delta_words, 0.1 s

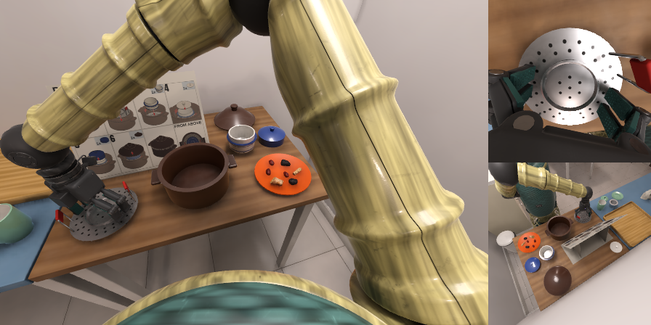R -391 445 268, 0 100 0, 98 0 -18, 112. Head -1 44. Camera 464, 0 69 72, 100 0 0

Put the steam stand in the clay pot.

R right 0 close 31
